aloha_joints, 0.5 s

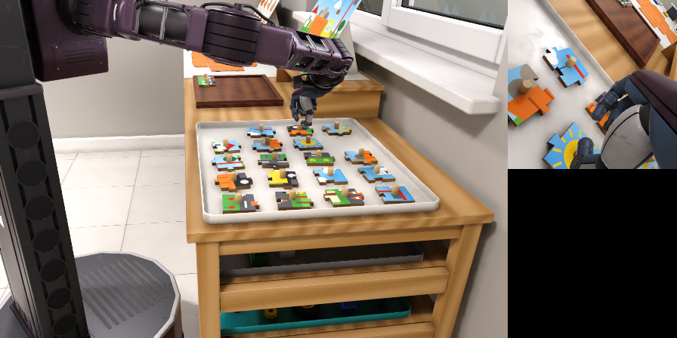R joints 73 80 -86 81 127 -65 -80, 430 -388 804, 0 1 -100, 37 93 1, 12, tips 15 22 91, 14 57 92, 6 36 62, -8 34 55, -18 33 50. Torso joints 557. Base. Camera -346 -1037 1161, 63 65 -43, 73 -69 2
[1.270, 1.388, -1.509, 1.414, 2.217, -1.136, -1.395, 0.15, 0.015, 0.022, 0.091, 0.014, 0.057, 0.092, 0.006, 0.036, 0.062, -0.008, 0.034, 0.055, -0.018, 0.033, 0.050, 0.557, 0.000, 0.000, 0.000]

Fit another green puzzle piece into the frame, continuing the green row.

[1.203, 1.343, -1.506, 1.030, 2.318, -1.354, -1.771, 0.15, 0.015, 0.021, 0.090, 0.014, 0.057, 0.092, 0.006, 0.036, 0.062, -0.008, 0.034, 0.055, -0.018, 0.033, 0.050, 0.558, 0.000, 0.000, 0.000]
